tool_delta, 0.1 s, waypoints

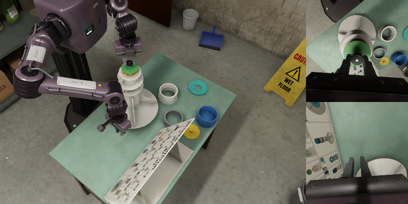R -129 1043 569, 0 100 0, -78 0 62, 15. L -87 832 806, 0 100 0, 97 0 24, 29. Base. Camera 1915, 2 82 58, 100 -2 0

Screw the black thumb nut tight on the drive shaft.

R500500500500500500500 L501501501500500553490 B499499500
